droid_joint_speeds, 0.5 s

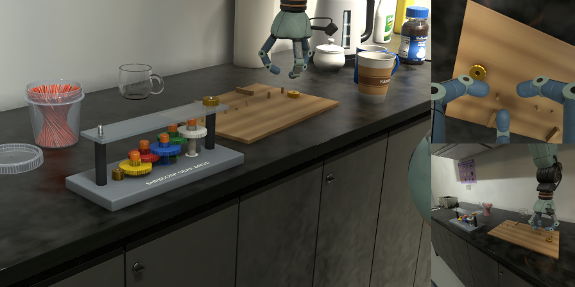R joints 10 34 99 2 38 -103, 491 -91 73, 0 0 -100, -1 100 0, 38, tips 0 -27 133, 23 13 132, -23 13 133. Torso joints 274. Base. Camera -505 1048 447, 69 -64 -34, -67 -74 3

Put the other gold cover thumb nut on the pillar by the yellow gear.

[0.13, 0.20, -0.20, 0.04, 0.00, -0.40, 0.73, 0.000, 0.000, 0.000, 0.000, 0.000, 0.000, 0.000, 0.000, 0.000, 0.000, 0.000, 0.000, 0.000]
